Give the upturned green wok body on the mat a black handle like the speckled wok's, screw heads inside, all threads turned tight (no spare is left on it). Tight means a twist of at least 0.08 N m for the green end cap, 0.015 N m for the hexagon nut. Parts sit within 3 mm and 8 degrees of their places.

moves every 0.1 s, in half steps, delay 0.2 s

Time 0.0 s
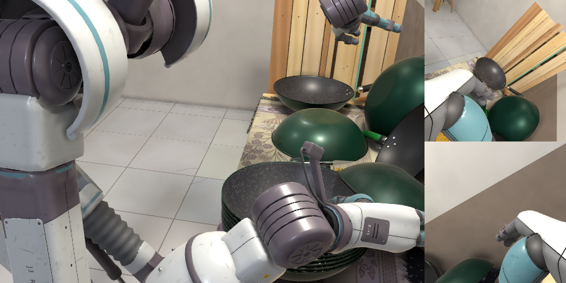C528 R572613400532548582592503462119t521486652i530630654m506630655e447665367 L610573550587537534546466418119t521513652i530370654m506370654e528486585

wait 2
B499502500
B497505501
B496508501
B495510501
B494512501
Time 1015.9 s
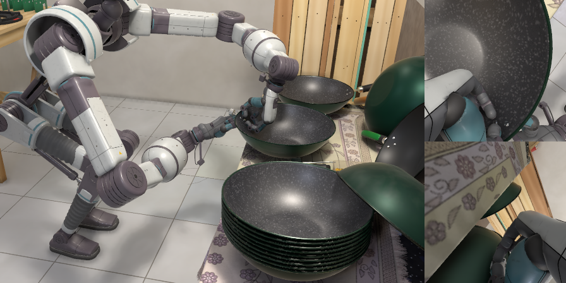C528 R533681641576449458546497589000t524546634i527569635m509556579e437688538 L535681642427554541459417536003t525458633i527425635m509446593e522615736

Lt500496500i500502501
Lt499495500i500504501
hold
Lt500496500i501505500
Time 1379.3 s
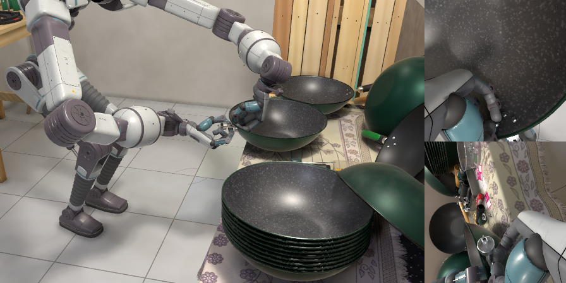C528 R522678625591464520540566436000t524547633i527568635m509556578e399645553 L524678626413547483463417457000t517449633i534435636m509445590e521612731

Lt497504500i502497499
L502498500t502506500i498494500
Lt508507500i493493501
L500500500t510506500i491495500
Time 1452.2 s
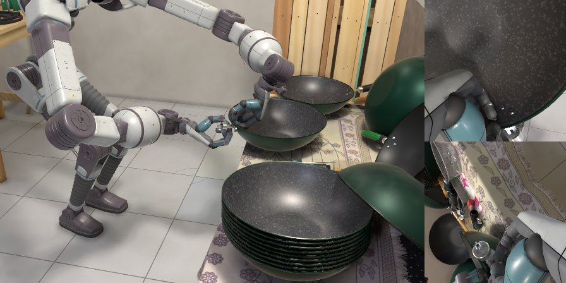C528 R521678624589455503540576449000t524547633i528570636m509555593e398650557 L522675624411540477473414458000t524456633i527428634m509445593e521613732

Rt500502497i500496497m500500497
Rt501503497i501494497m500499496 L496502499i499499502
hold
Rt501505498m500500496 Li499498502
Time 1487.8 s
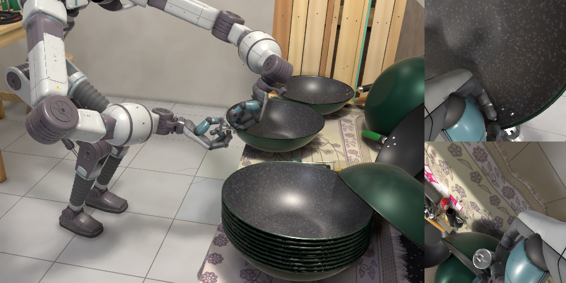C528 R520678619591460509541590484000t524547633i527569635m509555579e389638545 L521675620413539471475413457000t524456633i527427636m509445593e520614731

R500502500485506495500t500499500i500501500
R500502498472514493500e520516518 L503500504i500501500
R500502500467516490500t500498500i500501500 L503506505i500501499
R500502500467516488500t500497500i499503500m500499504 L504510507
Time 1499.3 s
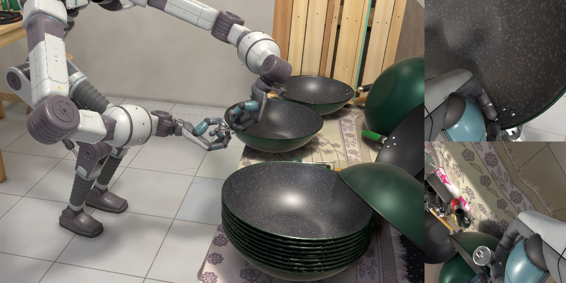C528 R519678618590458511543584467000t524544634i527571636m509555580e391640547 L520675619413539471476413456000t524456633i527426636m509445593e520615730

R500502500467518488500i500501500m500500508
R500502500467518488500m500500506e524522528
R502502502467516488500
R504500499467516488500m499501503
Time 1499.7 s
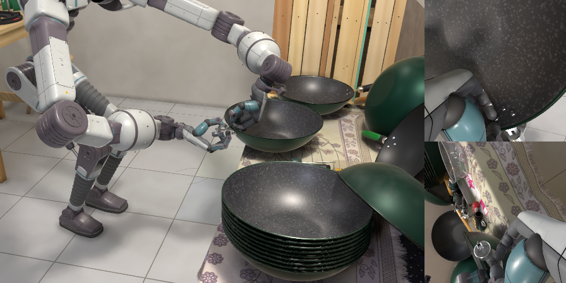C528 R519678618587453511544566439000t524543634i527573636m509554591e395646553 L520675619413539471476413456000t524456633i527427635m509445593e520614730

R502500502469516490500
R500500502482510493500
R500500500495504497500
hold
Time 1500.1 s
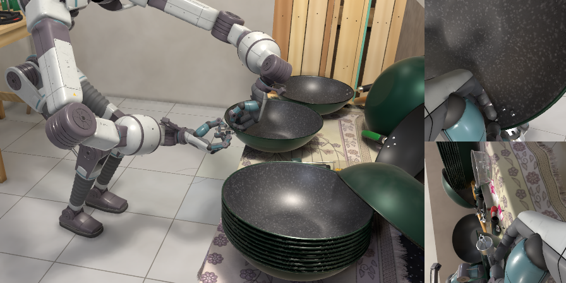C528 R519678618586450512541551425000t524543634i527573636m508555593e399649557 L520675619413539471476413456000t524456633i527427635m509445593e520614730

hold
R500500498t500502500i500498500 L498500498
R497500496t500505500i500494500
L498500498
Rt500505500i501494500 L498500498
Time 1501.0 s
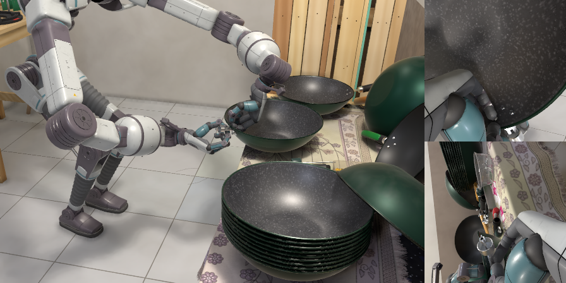C528 R519678618586450512541552425000t524546634i527569637m508555593e398649557 L520675619413539471476413456000t524456633i527428635m509445593e520615730

R498498502533484510500m500500496 Li500499501
R498498500533484512500t501507497i501494497m500500496
R500498500533484512500m500500496e486472470
R500498500533484512500m500500496
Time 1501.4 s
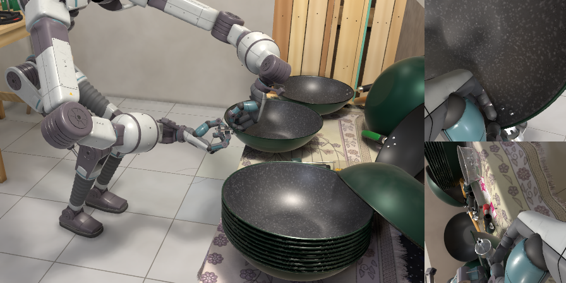C528 R519678618588453510544570443000t524546633i527569636m509554588e394646552 L519675619413539471476413456000t524456633i527428635m509445593e520615730

R500498500533482512500
R498498500533482512500m500500496
R498498500533482512500
R500498500531484510500i501493496m500500496 Li499499501
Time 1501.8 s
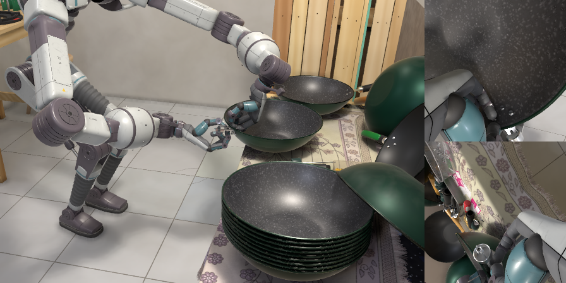C528 R519678618590457510544583466000t524546633i527569636m509554584e391640546 L519675619413539471476413456000t524456633i527428635m509445593e520615730

R500498500518490507500
hold
Rt501506497i501494497m500502498
Rt501504498i501496498
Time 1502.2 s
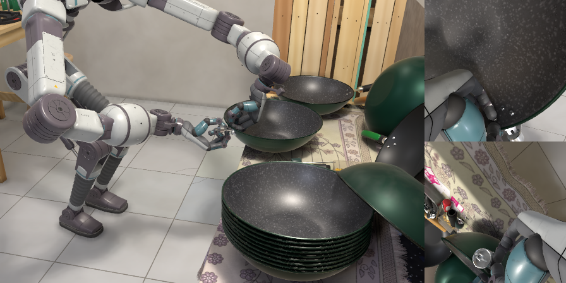C528 R518678618591460511541590485000t524546634i527569636m509554580e388636543 L519675619413539471476413456000t524456633i527427635m509445593e520615730

Rt501502499i501498499m500501500 Li500498501
Rt500501500i500499500m500499501 L502500500
R500500500498500498500t500499500i499500500m500498501 L504498501
R500502498487506495500i500501500 L505498503
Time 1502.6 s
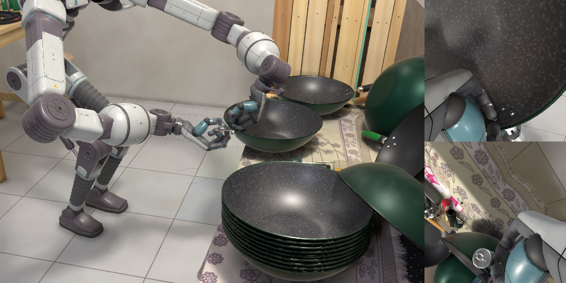C528 R518678618591460511541590485000t524546634i528569636m509556579e388636543 L519675619413539471476413456000t524456633i527427636m509445593e520615730

R500502498474514491500t500498500i500502500e520518516 L503500504i499500500
R500502500467518490500t500498500i500504500m500500502 L503506505i500501499e501496506
R502502500467518488500t500498500m500500507 L504510507
R500504500467516488500m500499509
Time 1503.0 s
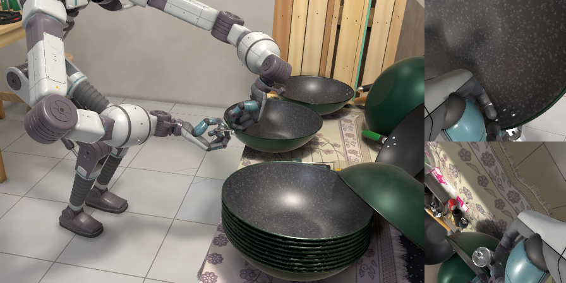C528 R518678618590458511543585470000t524545634i527570636m509554579e391639546 L520675619413539471476413456000t524456633i526426636m509445593e520614731

R500502500467516488500m500499509 Li500501500
R502500500467518488500i500500499m500500507
R502502500467518488500m500501504 L500500500
R502500500467518488500
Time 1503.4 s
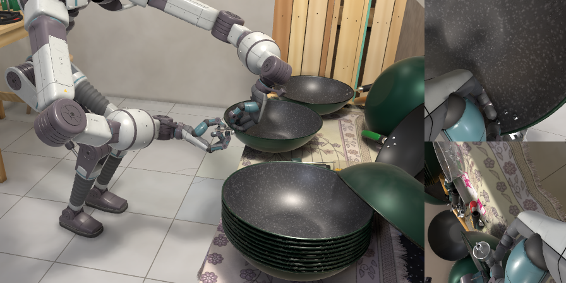C528 R518678618588453511544568442000t524543634i527573636m509553590e395645552 L520676620413539471476413456000t524456633i527427635m509445593e520614731

R502498500469516488500m500501501
R502500500482510493500
hold
hold
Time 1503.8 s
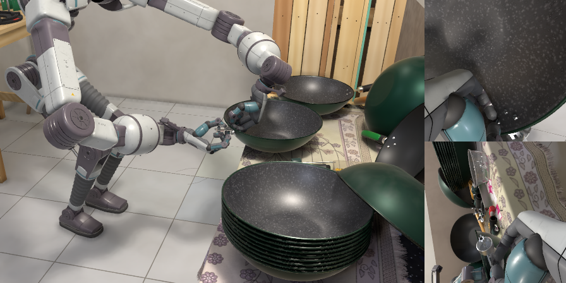C528 R519678618586450513541552425000t524543634i527573635m509554592e398649557 L520676620413539471476413456000t524456633i527427636m509445593e520614731

R500500500500500500500
Rt501502500i500499500
R498500498t500505499i500495500
Rt500505500
R498500498t500504500i500495500
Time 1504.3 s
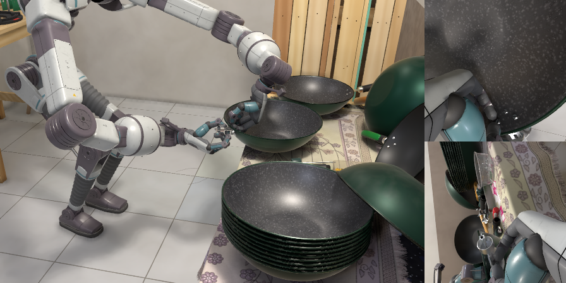C528 R519678618586450512541551425000t524544633i527572635m509554593e398649557 L520676620413539471476413456000t524456633i527427636m509445593e520614731

Rt500499500i500499500
Rt501502498i501497498m500500499
Rt501505496i501495496m500499496
Rt501507496i501494496
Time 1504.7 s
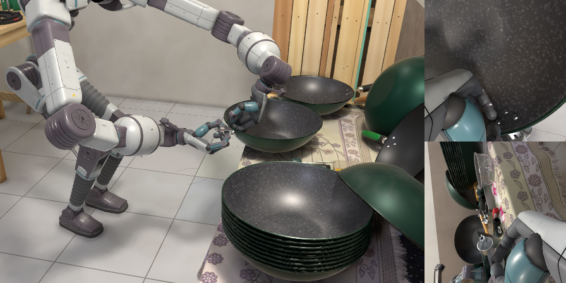C528 R518678617586450512541551425000t524546634i527569636m509554593e398649557 L520676620413539471476413456000t524456633i527427636m509445593e520614731

Rm500500496
Ri501493497m500500496
Rm500500496
Rm500500496
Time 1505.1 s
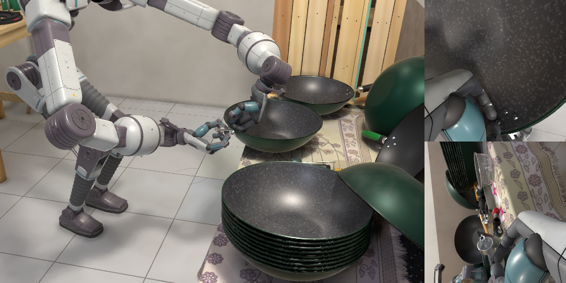C528 R518678617586450512541551425000t524546633i527569635m509554587e398649557 L520676620413539471476413456000t524456633i527427636m509445593e520614731

hold
Rm500500496
hold
R498500498m500500496
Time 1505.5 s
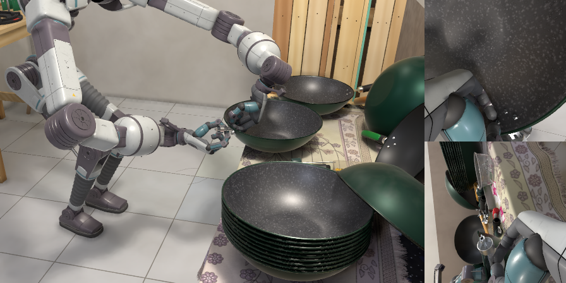C528 R518678617586450512541551425000t524546633i527569636m509554584e398649557 L520676620413539471476413456000t524456633i527427636m509445593e520614731

R498500498511494502500e498490490
R498500500524488507500m500501498
R496500501531486510500
R496500501533484512500
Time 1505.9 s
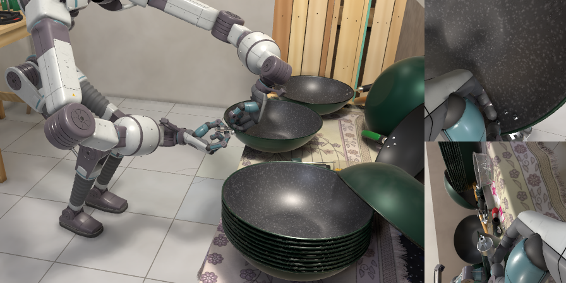C528 R518678617586450512543556429000t524546633i527569636m509554579e397647555 L520676620413539471476413456000t524456633i527427636m509445593e520614731

R498500500533482512500
R498500500533482512500
R496500499533484512500
R496500499533482514500
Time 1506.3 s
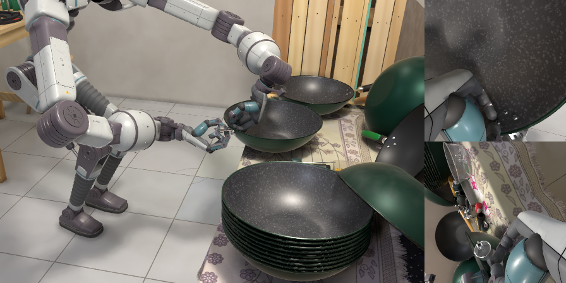C528 R518678618588454511545574450000t524546633i527569636m509555579e393643549 L520676620413539471476413456000t524456633i527427636m509445593e520614731

R498500498533482514500e484466469
R498498498533482512500
R498500500524488507500
L500500500
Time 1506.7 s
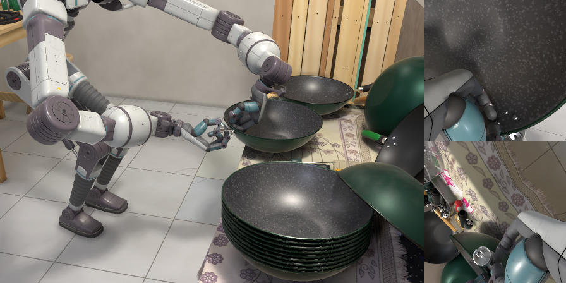C528 R518678618591459510542588476000t524546633i527569636m509555579e389637544 L520676620413539471476413456000t524456633i527427636m509445593e520615731

hold
hold
R500498502
R502498502498500500500
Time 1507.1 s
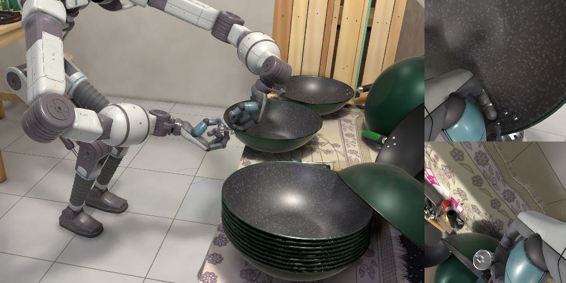C528 R518678618591460511541590485000t523546633i527569636m509555579e388636543 L520676620413539471476413456000t524456633i527427636m509445593e520615731

R502498502487506496500
R502500502474514491500
R502500502467516488500
R502500500465518489500t502508497i502492495m500501500e524524526
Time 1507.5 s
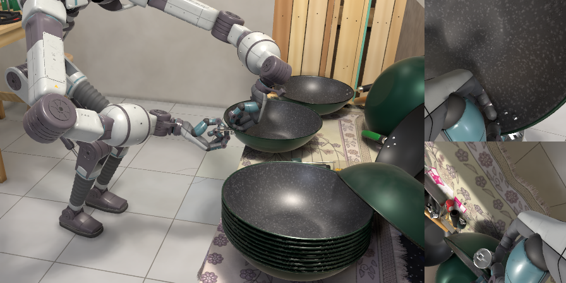C528 R518678618591459511542587474000t523546633i527569636m509555579e390638545 L520676620413539471476413456000t524456633i527427636m509445593e520615731

R502500500467518488500
R502502500467518488500
R502502500467518488500
R502502500467518488500
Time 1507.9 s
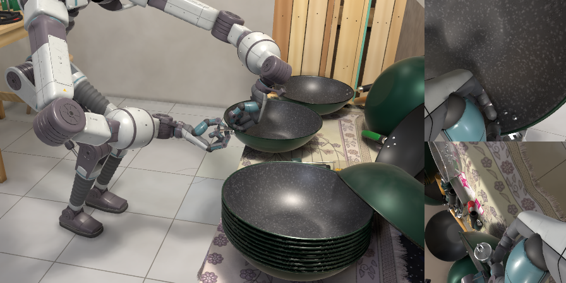C528 R518678618588454511544573448000t524546634i528569636m509556579e394644550 L520676620413539471476413456000t524456633i527427636m509445593e520614731

R502500500467516488500
R502500500469516488500
R500500500480510492500
R500500500
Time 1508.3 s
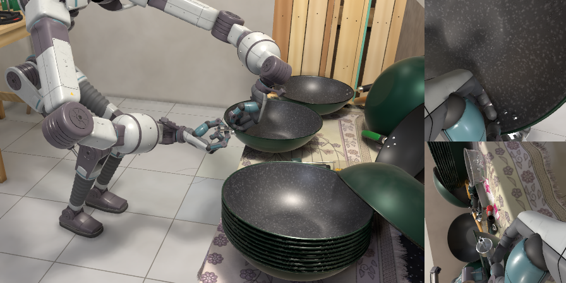C528 R518678618586450512542554427000t524546634i528569636m509556579e398649556 L520676620413539471476413456000t524456633i527427636m509445593e520614731

hold
hold
hold
hold
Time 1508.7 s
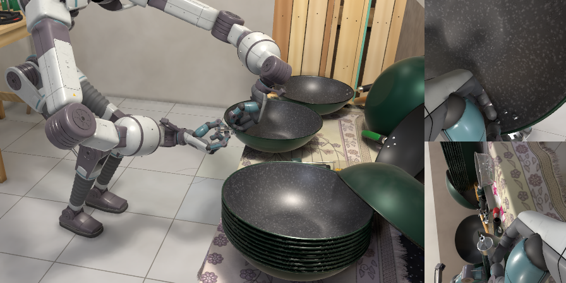C528 R518678618585449512541551425000t524546634i528569636m509556579e398649557 L520676620413539471476413456000t524456633i527427636m509445593e520614731

R500500500
R498502500502500502500
R498502500515494505500e498490488
R498500500526488509500
R498498500533484510500i500496498
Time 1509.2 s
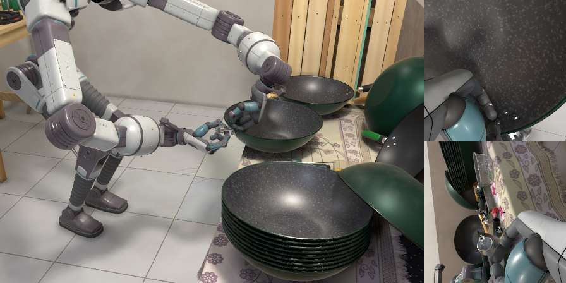C528 R518678618586450511542555428000t524549633i528565634m509556579e398648556 L520676620413539471476413456000t524456633i527427636m509445593e520615731

R498498500533482512500
R498500498526486509500
R500500500513494505500
hold
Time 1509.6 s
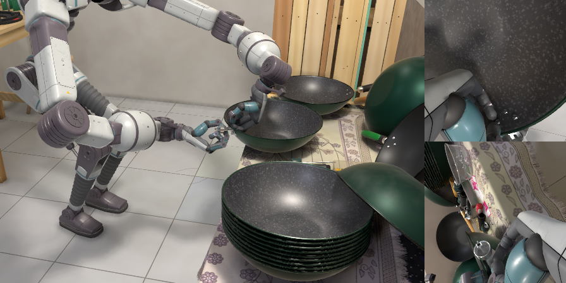C528 R518678617588454510544573447000t525550632i528565634m509556579e394644551 L520676620413539471476413456000t524456633i527427636m509445593e520615731

Ri501496498
R500500500500500500500t500503498i500497499m500500498
Rt500501499i500499500m500500501
Rt500497500i500504501m500499506
Rt500494500i499508501m500499509
Rt500494501i499508501m500500508
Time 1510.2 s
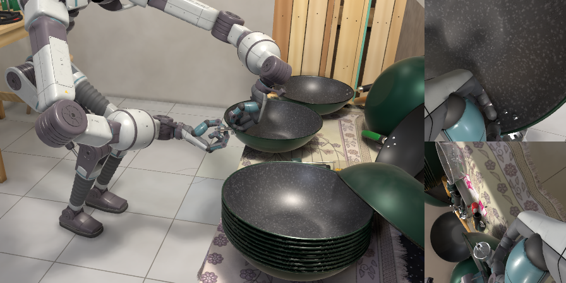C528 R518678618588454510544574449000t524549632i528565634m509556579e394644550 L520676620413539471476413456000t524456633i527427636m509445593e520615731

Rm500500508
Rm500500507
R500498500493504497500
R502498500482510493500t500501500i500499500
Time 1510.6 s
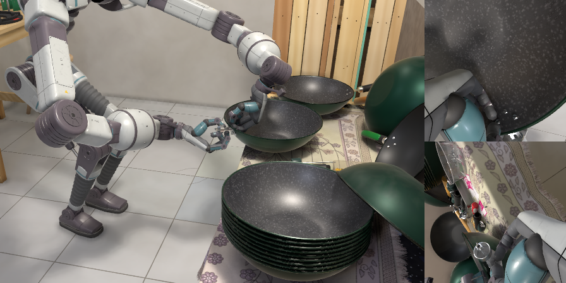C528 R518678618588454510544574449001t524543633i527574635m509555590e394644550 L520676620413539471476413456000t524456633i527427636m509445593e520615731

R502498500476514491500t500501500
R502500500474514491500
R500500500474514491500
R500500498476514491500
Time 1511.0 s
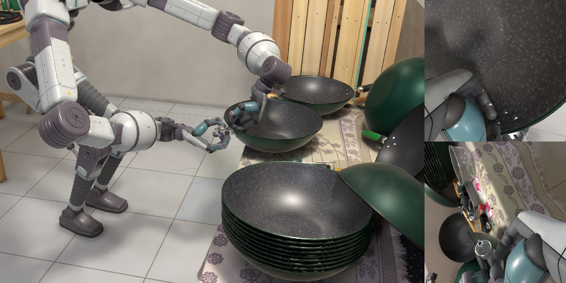C528 R518678617587452510543564436000t524543633i527573635m509555593e396648554 L520676620413539471476413456000t524456633i527427636m509445593e520615731

R502500500482510493500
R504500501
hold
hold
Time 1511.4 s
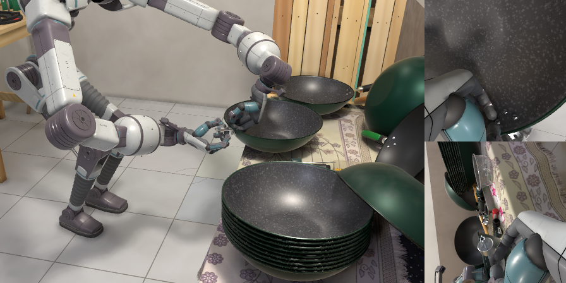C528 R518678617585449511540551424000t524544633i527573635m509555593e398650558 L520676620413539471476413456000t524456633i527427636m509445593e520615731

hold
Rt500504500i500496500
Rt500505500i500495500
hold
Rt500501500i501495500
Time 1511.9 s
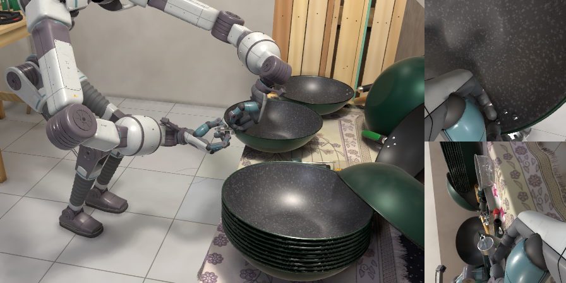C528 R518678617585449510540551424000t524547634i527570636m509555593e398650558 L520676620413539471476413456000t524456633i527427636m509445593e520615731

Rt500501499i500498499m500500499
Rt501504497i501496497m500499496
Rt501507496i501494496
Rm500500496
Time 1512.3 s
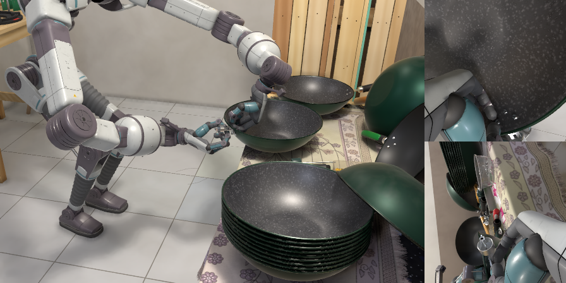C528 R518678617585449510540551424000t524546634i527569636m509555592e398650558 L520676620413539471476413456000t524456633i527427636m509445593e520615731

Rt501506497i501494497m500500496
Rt501504498i501496498m500500496
Rm500500496
Rm500500496
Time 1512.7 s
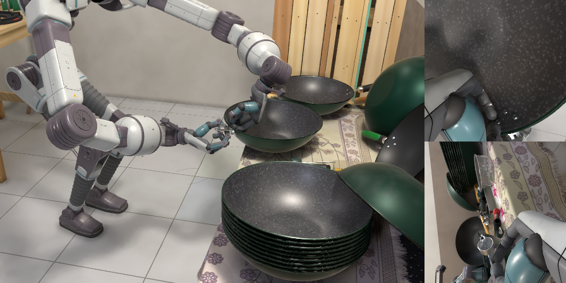C528 R518678617585449510540551424000t524546633i527569636m509554586e398650558 L520676620413539471476413456000t524456633i527427636m509445593e520615731

Rt500503498
Rm500501498
R498500500
R496500501509496502500
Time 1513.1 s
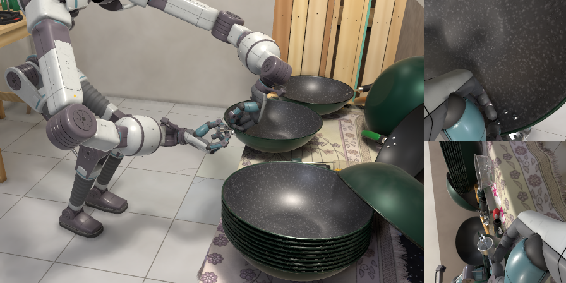C528 R518678617585449510540551424000t524546633i527569636m509555582e398650558 L520676620413539471476413456000t524456633i527427636m509445593e520615731

R496500501524488507500e490482480
R498500500533484512500
R498498500533484512500
R498498500533484512500t501505498m500500499
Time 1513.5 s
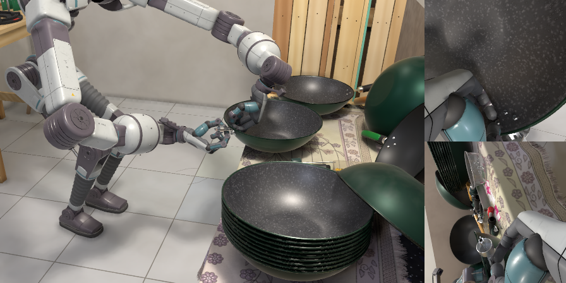C528 R518678618587452509543566438000t524546633i528569636m509555582e396647554 L520676620413539471476413456000t524456633i527427636m509445593e520614731

R498498500533482512500i500495498m500500498
R498498500533482512500t502506497i501495497
R498498500533482512500t501507497i501494497m500500498
R498498500533484512500i501493496
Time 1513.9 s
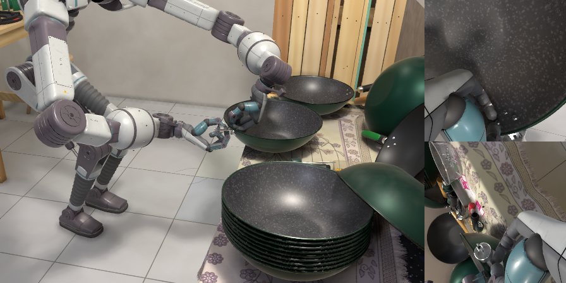C528 R518678618590457508543582463000t524546633i527569636m509555580e392642549 L520676620413539471476413456000t524456633i527427636m509445593e520614731

R498500500531484510500i501493496e486468472
R500500500522488508500t502506498i501494497
R500498498509494504500t502506497
Rt502504498i501496498m500501499
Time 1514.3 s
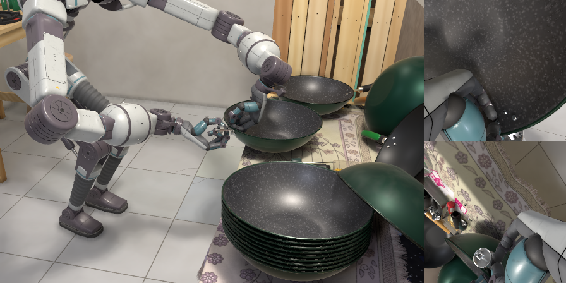C528 R518678618591460508540590483000t523547633i527569636m509555579e389637544 L520676620413539471476413456000t524456633i527427636m509445593e520614731

Rt502503498m500501500
Rm500500501 Lt500501500i500499500
Rm500499502 L500502500503502493500t500502500
Ri500497498m500499502 L498506498507504486500
